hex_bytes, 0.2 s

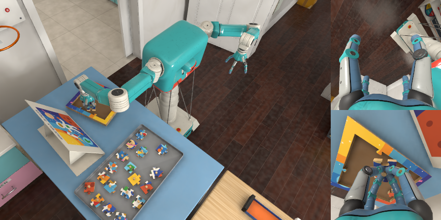R -408 1188 855, -1 100 0, -80 -1 60, 7, tips 0 -12 123, 8 0 123, 0 8 123, -13 0 123. L 517 1066 1120, 0 100 0, -65 0 -76, 126, tips 0 73 123, 73 0 123, 0 -73 123, -73 0 123. Base. Camera 1277, 4 82 58, 100 -5 0

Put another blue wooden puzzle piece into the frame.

78CA978098107F5AB9FFF8008008008008008008007F37FD80D800800800800800800800800000800800800800800800800800800800800800800800800
